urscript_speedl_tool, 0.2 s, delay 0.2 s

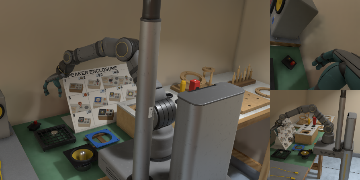R -365 540 1212, 1 100 -1, -94 1 33, 57, tips 12 4 104, 20 74 106, 5 74 105. Base. Camera 729, 2 38 92, 100 -5 0

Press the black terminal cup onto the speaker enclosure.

speedl(in_tool([0.070, 0.134, 0.178, 0.00, 0.00, -0.01]), a=5)
rq_move(75)
set_thumb([0.000, 0.000, 0.000])
set_index([0.000, 0.000, 0.000])
set_middle([0.000, 0.000, 0.000])
set_base([0.000, 0.000, 0.00])
